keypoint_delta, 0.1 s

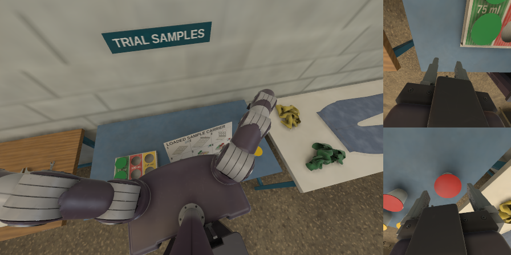R 446 834 554, 0 100 0, 56 0 83, 94. L -538 796 21, 0 100 0, 100 0 4, 42. Base. Camera 922, 0 88 48, 100 0 0

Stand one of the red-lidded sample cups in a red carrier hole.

R501523501500501500500500500 L500500500 B500500500
